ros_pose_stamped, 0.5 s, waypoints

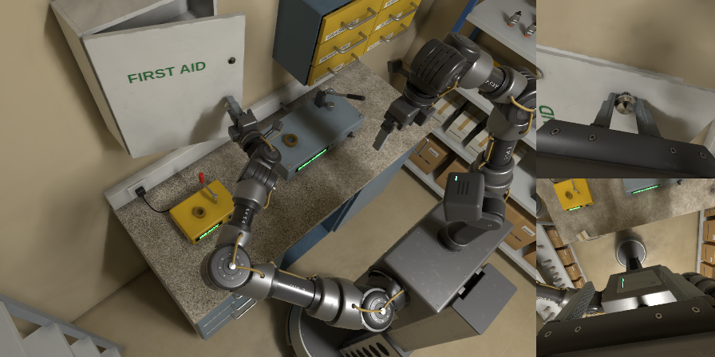R 315 22 767, 0 0 -100, 0 -100 0, 110. L 715 193 604, 98 -22 0, 0 0 -100, 33. Camera 144 634 1445, 33 -38 -87, -65 -76 9
right_pose: {position: {x: 0.3152, y: 0.0215, z: 0.7674}, orientation: {x: -1.000, y: 0.000, z: 0.001, w: 0.000}}
right_gripper: {position: 0.1100}
left_pose: {position: {x: 0.7152, y: 0.1934, z: 0.6040}, orientation: {x: -0.441, y: 0.552, z: -0.552, w: 0.442}}
left_gripper: {position: 0.0334}

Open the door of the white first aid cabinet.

right_pose: {position: {x: 0.3161, y: 0.0210, z: 0.7673}, orientation: {x: -1.000, y: 0.000, z: 0.001, w: 0.000}}
left_pose: {position: {x: 0.6214, y: 0.2605, z: 0.6048}, orientation: {x: -0.426, y: 0.564, z: -0.564, w: 0.427}}
left_gripper: {position: 0.0295}
